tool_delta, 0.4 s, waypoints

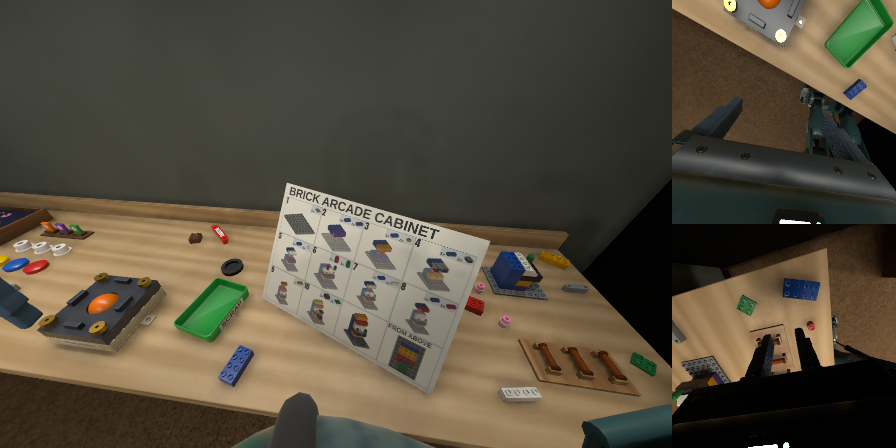R 575 393 138, 0 100 1, -15 1 -99, 31. L -435 253 147, 1 100 1, 99 -1 14, 110. Base. Camera 1355, 0 59 80, 100 0 0

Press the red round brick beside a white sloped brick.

R500500500500500500500 L500500500501499500500 B470543499
